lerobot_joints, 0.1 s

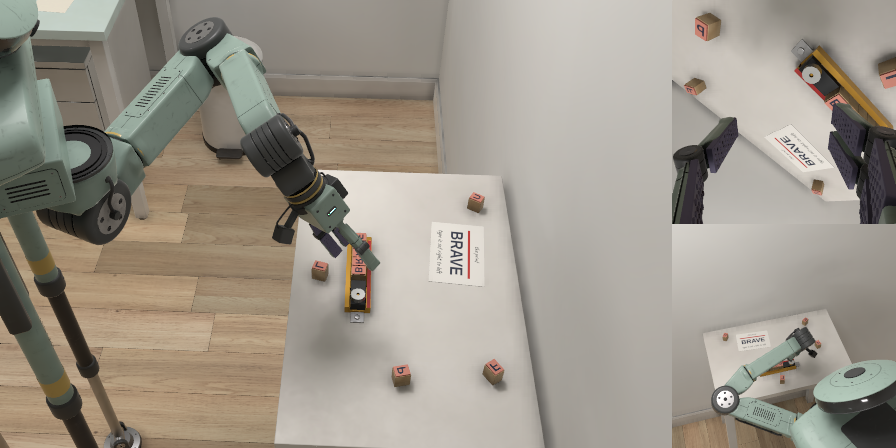R joints -45 101 67 135 94 86 67, 618 -185 140, 45 -22 -87, -26 89 -36, 80. Torso joints 589. Base. Camera 313 -937 1052, 24 65 -72, 94 -34 0
{"j1.pos": -44.9, "j2.pos": 101.1, "j3.pos": 67.4, "j4.pos": 134.7, "j5.pos": 93.8, "j6.pos": 85.9, "j7.pos": 66.7, "grip.pos": 67, "t1.pos": 589.1, "forward.pos": 0.0, "left.pos": 0.0, "turn_left.pos": 0.0}

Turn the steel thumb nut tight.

{"done": true}
